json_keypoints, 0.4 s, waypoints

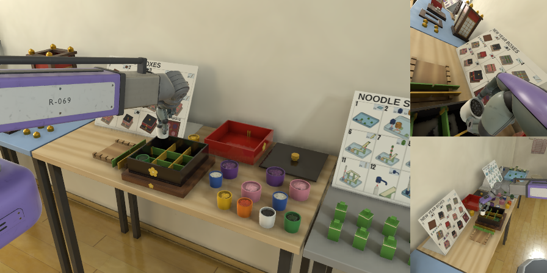R 695 24 125, 10 10 -99, 67 73 14, 18, tips 15 20 122, 15 72 123, 7 33 77, -8 30 70, -17 31 62. Base. Camera -168 -598 619, 79 42 -45, 47 -88 0
{"arm": {"points": [683.4, 12.1, 244.3, 682.1, 10.0, 122.9, 707.6, 37.6, 128.1], "thumb": [15.1, 19.8, 121.9], "index": [15.2, 72.1, 122.9], "middle": [6.8, 33.4, 76.7], "ring": [-8.4, 29.8, 69.5], "little": [-17.5, 30.8, 61.7]}, "base": [0.0, 0.0, 0.000]}

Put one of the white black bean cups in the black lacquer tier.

{"arm": {"points": [683.1, 12.3, 213.3, 686.8, 15.5, 92.8, 702.4, 32.4, 96.0], "thumb": [16.1, 33.7, 118.9], "index": [16.0, 61.4, 121.2], "middle": [6.9, 32.8, 70.5], "ring": [-8.0, 29.3, 63.3], "little": [-16.4, 30.8, 58.7]}, "base": [0.0, 0.2, 0.000]}
